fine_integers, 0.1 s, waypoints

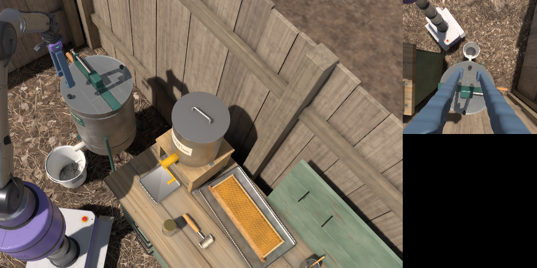R 749 -15 1143, 0 1 -100, 70 71 0, 60. Camera -337 -641 2837, 45 -6 -89, 9 -99 11
74932,-1529,114281,-11904,-29049,-96,6048

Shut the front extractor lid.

done
